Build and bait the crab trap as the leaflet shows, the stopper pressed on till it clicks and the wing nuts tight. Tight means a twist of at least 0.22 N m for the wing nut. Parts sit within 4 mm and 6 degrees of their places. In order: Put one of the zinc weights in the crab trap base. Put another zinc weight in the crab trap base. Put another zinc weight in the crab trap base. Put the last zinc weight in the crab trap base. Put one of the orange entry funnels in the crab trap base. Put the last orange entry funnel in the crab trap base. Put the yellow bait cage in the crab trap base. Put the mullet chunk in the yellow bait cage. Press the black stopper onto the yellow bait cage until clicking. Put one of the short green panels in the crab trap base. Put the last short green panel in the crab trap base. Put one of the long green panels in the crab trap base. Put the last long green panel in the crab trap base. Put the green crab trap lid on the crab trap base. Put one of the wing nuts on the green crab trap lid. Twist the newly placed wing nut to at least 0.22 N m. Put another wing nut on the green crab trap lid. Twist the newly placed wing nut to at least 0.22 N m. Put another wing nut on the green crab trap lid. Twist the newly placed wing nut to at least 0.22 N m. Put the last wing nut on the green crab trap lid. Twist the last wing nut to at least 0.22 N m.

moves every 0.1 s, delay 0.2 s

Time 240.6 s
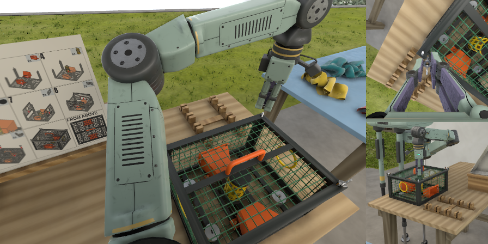C544 R565582350500600500453501412013e482540319 E476544

R510508506
R508512504500500501500
R503512502
R500510500
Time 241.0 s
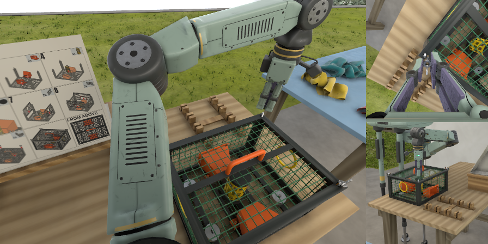C544 R567584351500600500453500412013e484541320 E476544

R500507500500501499500
R500505500500508499500
R500504500500515500500
R500503500500519500500
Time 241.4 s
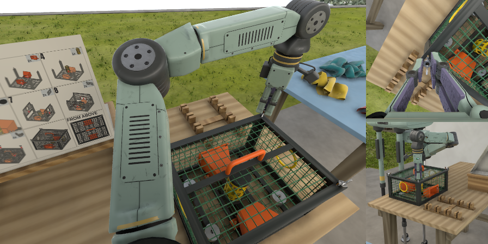C544 R568588352500600500453500412013e484543321 E476544

R500502500500518500500
R500501500500511500500
hold
hold
